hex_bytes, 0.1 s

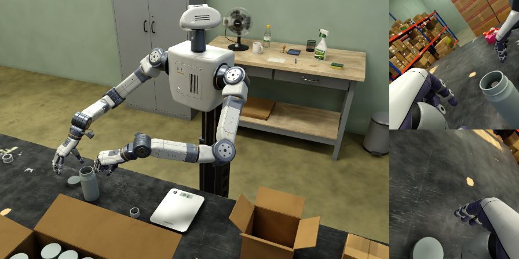R -587 993 1274, 1 100 -5, -70 -3 -71, 96, tips 15 -12 123, 21 106 124, 4 106 125, -13 107 122, -28 104 102. L -384 888 1106, -42 91 0, 91 42 4, 20, tips 15 -22 125, 15 -71 126, 7 -43 74, -10 -40 66, -22 -39 59. Base. Camera 2036, 0 53 85, 100 1 0

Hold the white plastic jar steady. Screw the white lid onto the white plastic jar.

7FC7FE81781F7ED80C0008008008008008008008008008008008008008008008007B884C7FA81C8CD6FBCB2800800800800800800800800800800800800800800800800800800
